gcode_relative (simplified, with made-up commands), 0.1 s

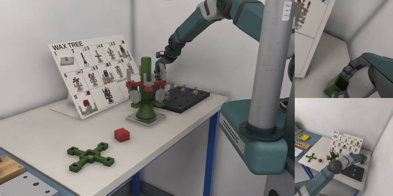R 734 311 846, -2 6 -100, 95 32 0, 36, tips 15 22 124, 21 72 125, 4 72 125. Base. Camera -572 439 1220, 94 -5 -34, -5 -100 1

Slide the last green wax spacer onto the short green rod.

G91 G1 X-0.3 Y0.1 Z0.3 A-2.7 B-0.7 C3.7 S37.4
